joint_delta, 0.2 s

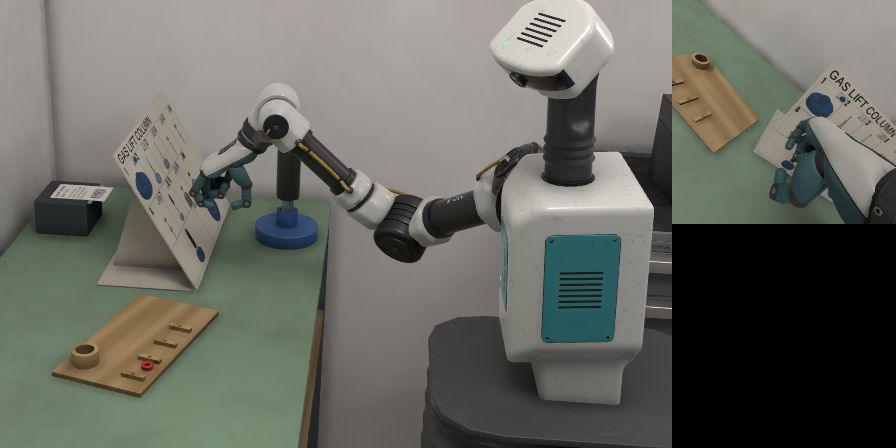R joints 42 41 98 41 -99 4, 549 -440 966, -5 -1 -100, 100 2 -5, 18, tips 17 24 107, 17 70 108, 6 44 74, -10 40 66, -22 39 59. Torso joints 271. Base. Camera 282 1217 1692, 3 -91 -41, -100 -6 5

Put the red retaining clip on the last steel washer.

R494404520415486490501t500500500i500501500m500500500r500499499l500500500 B500500500
